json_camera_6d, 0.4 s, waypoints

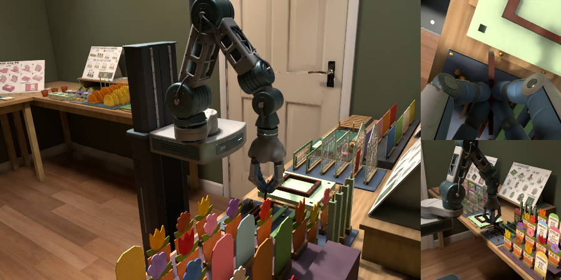R 169 140 1066, 4 94 33, 53 26 -81, 8, tips 0 -13 155, 14 0 156, 0 14 156, -13 0 155. Base. Camera 552, -4 -95 -32
{"arm": {"position": [0.169, 0.140, 1.066], "rotation": [0.848, -0.209, 0.487, 0.528, 0.264, -0.807], "gripper": 0.008, "thumb": [0.000, -0.013, 0.155], "index": [0.014, 0.000, 0.156], "middle": [0.000, 0.014, 0.156], "ring": [-0.013, 0.000, 0.155]}, "base": [0.000, 0.000, 0.000]}

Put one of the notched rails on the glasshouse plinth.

{"arm": {"position": [0.243, 0.111, 1.124], "rotation": [0.292, -0.342, 0.893, 0.956, 0.087, -0.280], "gripper": 0.000, "thumb": [0.000, -0.004, 0.149], "index": [-0.002, 0.000, 0.147], "middle": [0.000, -0.002, 0.147], "ring": [0.002, 0.000, 0.147]}, "base": [0.000, 0.000, 0.000]}
